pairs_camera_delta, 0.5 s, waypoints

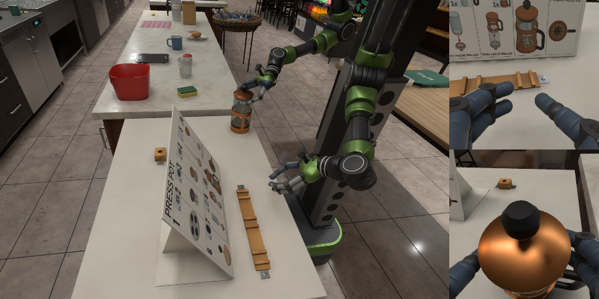R 83 -221 1071, -79 61 4, -41 -58 70, 73, tips 0 -45 145, 12 45 147, -12 46 147. L 156 98 780, -85 37 38, 8 -61 79, 24, tips 0 21 146, 12 -20 147, -12 -20 146. Base. Camera 642, 5 -78 -62

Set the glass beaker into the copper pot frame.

R: position x=-1 y=+20 z=+15 grip=-15 thumb thumb_x=+0 thumb_y=+21 thumb_z=-3 index index_x=+0 index_y=-17 index_z=-2 middle middle_x=+0 middle_y=-19 middle_z=-2 | L: position x=+0 y=+0 z=+0 grip=+1 thumb thumb_x=+0 thumb_y=+0 thumb_z=+0 index index_x=+0 index_y=+0 index_z=+0 middle middle_x=+0 middle_y=+0 middle_z=+0 | base forward=+0 left=+0 turn_left=+0.0
